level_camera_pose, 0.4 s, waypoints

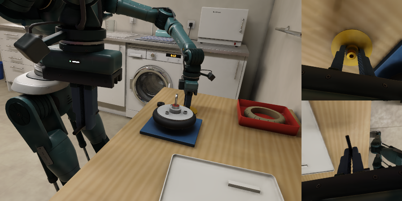R -100 178 322, -1 100 0, -98 -1 20, 6. L 173 354 805, -1 100 -1, -6 -1 -100, 29. Base. Camera 371, 2 38 92, 100 -6 0
R475545331499600500402499520006 L543588451499600499494499400029 B500500500

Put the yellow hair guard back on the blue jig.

R475544331499600500402499520000 L543588451499600499494499400022
